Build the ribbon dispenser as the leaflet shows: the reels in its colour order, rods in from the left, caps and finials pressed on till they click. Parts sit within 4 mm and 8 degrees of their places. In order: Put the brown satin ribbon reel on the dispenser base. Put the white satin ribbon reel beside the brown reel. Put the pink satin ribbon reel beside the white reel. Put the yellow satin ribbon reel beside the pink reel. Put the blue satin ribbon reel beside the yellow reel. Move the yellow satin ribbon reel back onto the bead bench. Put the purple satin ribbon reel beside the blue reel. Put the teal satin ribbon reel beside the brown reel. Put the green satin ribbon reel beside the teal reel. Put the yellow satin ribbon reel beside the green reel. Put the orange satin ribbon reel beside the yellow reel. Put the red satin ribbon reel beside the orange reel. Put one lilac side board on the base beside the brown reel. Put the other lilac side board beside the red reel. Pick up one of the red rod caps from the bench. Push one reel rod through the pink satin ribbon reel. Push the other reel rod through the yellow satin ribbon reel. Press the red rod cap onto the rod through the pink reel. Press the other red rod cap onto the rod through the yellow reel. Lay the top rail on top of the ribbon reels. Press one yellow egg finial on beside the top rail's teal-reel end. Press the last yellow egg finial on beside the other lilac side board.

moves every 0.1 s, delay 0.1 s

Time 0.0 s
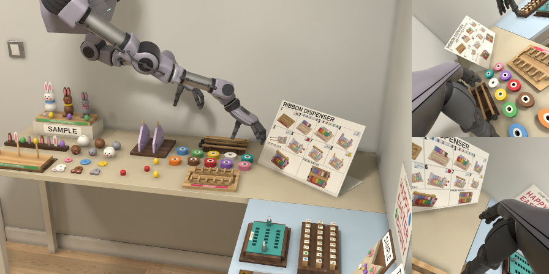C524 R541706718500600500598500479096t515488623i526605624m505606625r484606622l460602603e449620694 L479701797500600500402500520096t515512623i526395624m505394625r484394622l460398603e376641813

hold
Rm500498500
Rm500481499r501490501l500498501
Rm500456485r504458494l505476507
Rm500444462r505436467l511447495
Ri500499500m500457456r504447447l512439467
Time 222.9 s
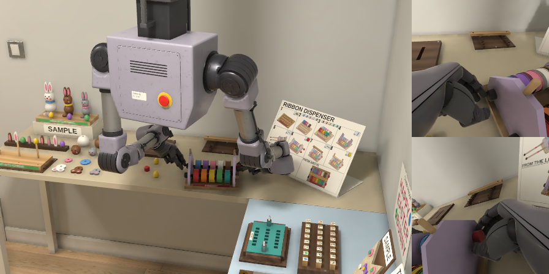C524 R536751742411543511514505599024t515534624i523573625m505574625r489540566l473538559e542690650 L474751746555581479488483402020t515471624i522436626m505436625r489460566l473462559e422698654

Rt500504500m500499500
Rt500504500m500499500
Rt500504500m500499500 Li500500501
Rt500504500
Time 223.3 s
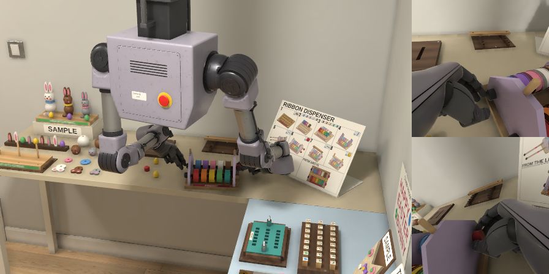C524 R536751742411543511514505599020t515538625i523573625m505574625r489540566l473538559e542690650 L474751746555581479488483402020t515471624i522435625m505436625r489460566l473462559e422698654

Rt501505498i500497500m500497499
Rt502515494i499492499m500491498r500500498l500500498
Rt504524488i499486497m500486495r500500497
Rt504527486i499485496m500485495l500500497
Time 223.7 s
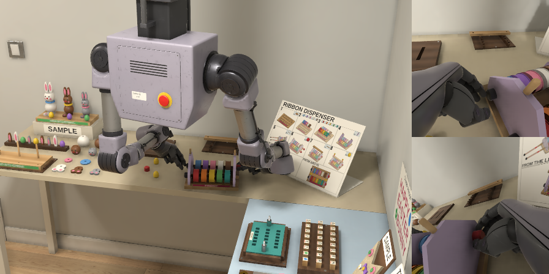C524 R536751742411543511514505599017t515541624i523572625m505573625r489540565l473538558e542690650 L474751746555581479488483402020t515471624i522435626m505436625r489460566l473462559e422698654

Rt502520491i499488497m500488496r500500497
Rr500500497l500500498
Rl500500498
Rr500500497l500500498
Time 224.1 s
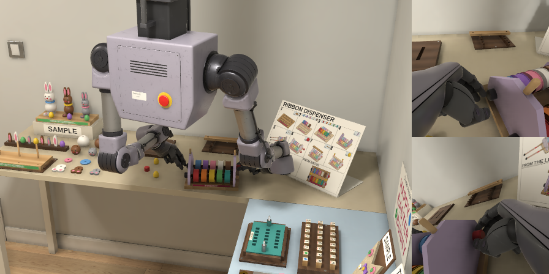C524 R536751742411543511514505599016t515541623i523571625m505573625r489540561l473538556e542690650 L474751746555581479488483402020t515471624i522435626m505436625r489460566l473462559e422698654

hold
R500500501500499500500t503520491r500501497l500501498
R498500503500497500500 L500500498500498500500
R500500503 L499500498
R504500502r500501499l500501498 L497500499
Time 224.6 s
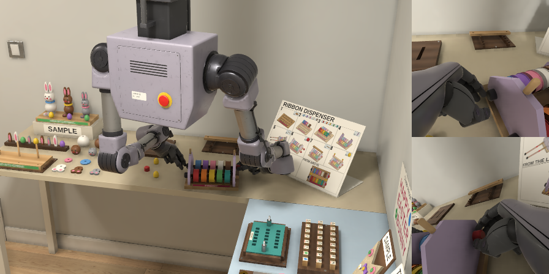C524 R535751742410543509512505599016t514541624i523571625m505572625r488541557l473538553e543689653 L474751745555581480489483402020t515471624i522435626m505436625r489460566l473462559e423698653

R507500500 L496500500
R507500500
R506500500r500501499l500501499
Rt503523489i499487497m500487496
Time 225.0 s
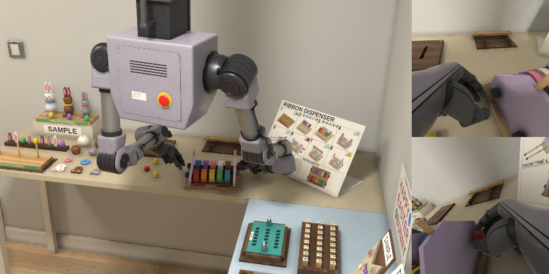C524 R537751742410543508512505599016t515541624i523571625m505572625r488542557l472539551e545688654 L473751745555581480489483402020t515471624i522435626m505436625r489460566l473462559e422698653

Rt504526487i499486496m500485495
Rt504529485i499484496m500484494
hold
Rm500484494
hold
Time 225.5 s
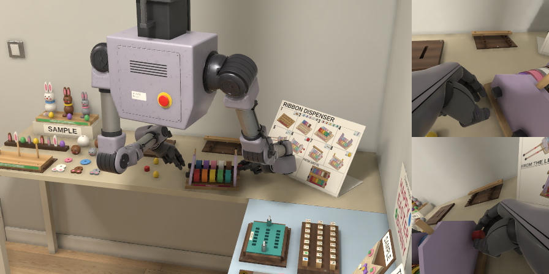C524 R537751742410543508512505599015t514541623i523571625m505572625r488543556l472540551e545688654 L473751745555581480489483402020t515471624i522435626m505436625r489460566l473462559e422698653

L502500500
hold
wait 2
R499500501t504522490i499488497m500488496
R496500502500499500500t501508497i500496499m500496499
